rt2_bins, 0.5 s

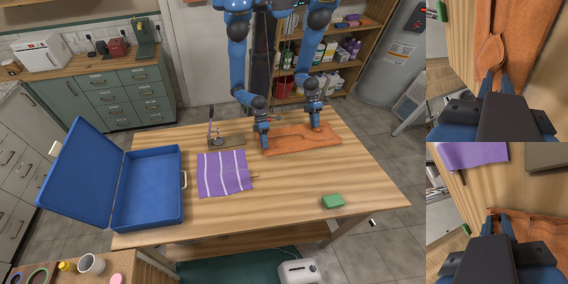R 537 -170 31, 69 0 -73, -73 0 -69, 20. L 456 139 37, 69 0 -73, -73 0 -69, 22. Base. Camera 1157 -458 837, -66 2 -75, 13 99 -8

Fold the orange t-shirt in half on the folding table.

0 109 128 130 128 144 128 201 109 128 131 127 145 128 195 128 128 128
